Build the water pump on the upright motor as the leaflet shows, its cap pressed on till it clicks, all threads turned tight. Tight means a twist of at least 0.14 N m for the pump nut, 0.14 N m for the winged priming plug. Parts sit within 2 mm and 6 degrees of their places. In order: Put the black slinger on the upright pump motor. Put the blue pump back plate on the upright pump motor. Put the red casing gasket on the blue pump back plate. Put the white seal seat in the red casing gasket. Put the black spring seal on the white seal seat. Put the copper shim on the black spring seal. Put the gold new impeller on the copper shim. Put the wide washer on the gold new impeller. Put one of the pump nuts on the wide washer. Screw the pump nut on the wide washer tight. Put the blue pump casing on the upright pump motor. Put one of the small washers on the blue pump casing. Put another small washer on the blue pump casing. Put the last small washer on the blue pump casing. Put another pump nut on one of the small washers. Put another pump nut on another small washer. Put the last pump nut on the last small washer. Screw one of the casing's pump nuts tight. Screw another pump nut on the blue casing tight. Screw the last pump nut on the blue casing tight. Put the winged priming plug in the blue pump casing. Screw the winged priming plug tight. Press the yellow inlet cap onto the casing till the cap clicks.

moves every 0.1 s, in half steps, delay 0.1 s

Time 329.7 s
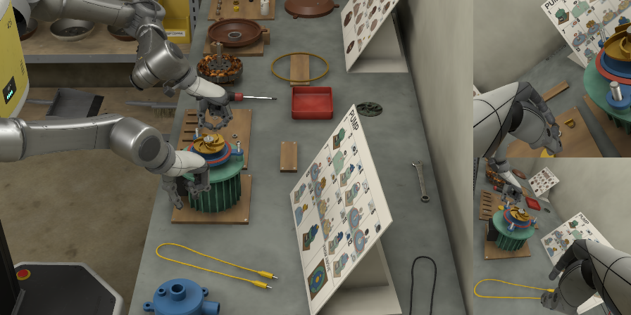C536 R461757564500600500575500566013t515530634i516571635m507547581r489543572e371675507 L471780673500600501400500503000t518460623i519438624m507452568r489454561e421743759

L497398466498534500500e532436495
L497412452498536500500
L497430434500536500500t500493497i501508496r500499499
L495460414500532502500t500493497
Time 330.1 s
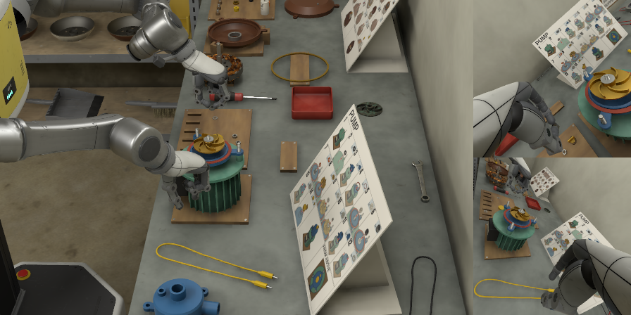C536 R461757565500600500575500566013t515530634i516571635m507547581r489543572e371675507 L470762663500600501404500529000t518460623i519438624m507452568r489454561e429732755

L494484398498530502500t500493497
L494500394498530500500t500493497
L494504400498530498500t500493497
L495504424498522498500t500493498
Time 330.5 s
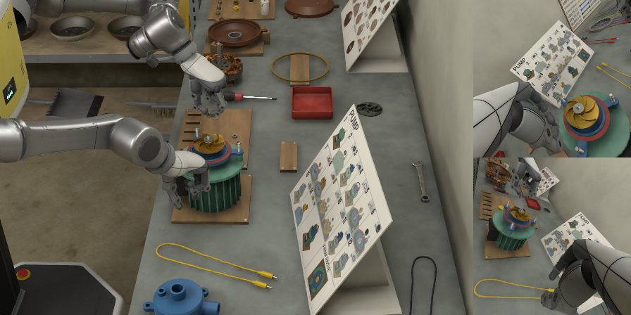C536 R462757564500600500575500566013t515530634i516571635m507547581r489543572e371675507 L470760643500600501412499547000t518460623i519438624m507452568r489453560e436731739

L497502452498514500500t500493498e511496464
L498500478t500493498
Lt500493497
Lt500493497
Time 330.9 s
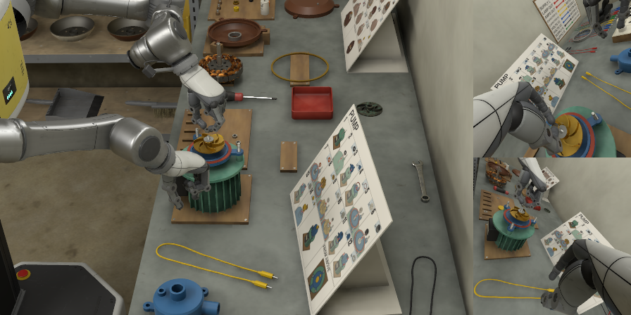C536 R462757564500600500575500566013t515530634i516571635m507547581r489543572e371675507 L469761634499600501416499555000t518460623i519438624m507452568r489453560e437730734

Lt500493497
Lt500493497
Lt500493497
L500504504496502498500t500493497
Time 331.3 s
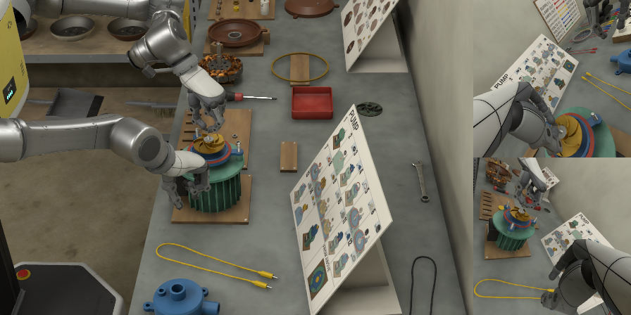C536 R461757564500600500575500566013t515530634i516571635m507547581r489543572e371675507 L469761634500600500416500554000t518460623i519438624m507452568r489453560e437730734

L500514506492502496500t500493497
L500520506492500494500t500493497
L498520504496500496500t500493497
L498514502t500496499i501504498
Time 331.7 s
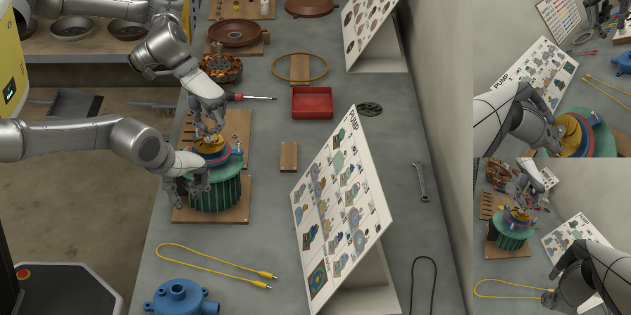C536 R461757565500600500575500566013t515530634i516571635m507547581r489543572e371675507 L470765634502600496417504555000t518460623i519438624m507452568r489453560e435735737

L498506502t500500501i500501500
Lt500501500i500499500
Li500498500
L498502502t500502500
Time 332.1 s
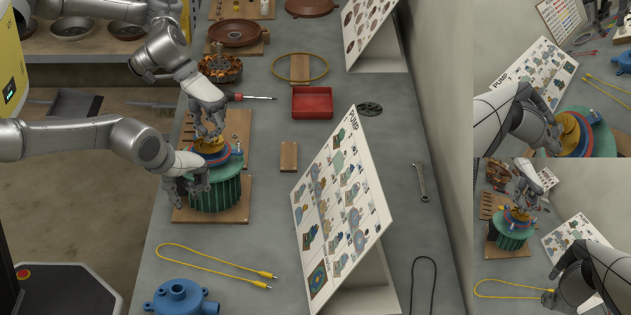C536 R461757564500600500575500566013t515530634i516571635m507547581r489543572e371675507 L470765634502600496417504555000t518461622i519437624m507452568r489453560e435735737

Lt500502500i500498500
Lt499506500i499495500m500500501r500500501
Lt499507500i499495500m500501506r500502505
Lt499504500
